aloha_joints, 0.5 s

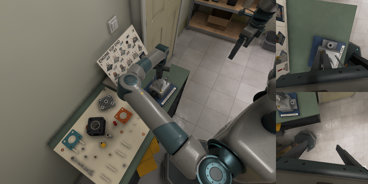R joints 159 -16 130 133 35 50 109, 352 -401 328, 0 0 -100, 0 -100 0, 128. L joints 95 5 -105 81 -83 76 19, 622 -61 93, 1 0 -100, -82 -57 0, 10. Torso joints 743. Base. Camera 168 412 988, 44 -27 -86, -62 -78 -6
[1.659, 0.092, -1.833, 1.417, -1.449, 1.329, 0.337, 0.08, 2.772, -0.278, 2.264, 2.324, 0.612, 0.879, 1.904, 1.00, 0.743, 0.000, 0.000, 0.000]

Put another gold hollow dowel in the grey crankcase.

[1.651, 0.090, -1.836, 1.412, -1.451, 1.326, 0.334, 0.00, 2.771, -0.278, 2.264, 2.321, 0.611, 0.882, 1.906, 1.00, 0.742, 0.000, 0.000, 0.000]
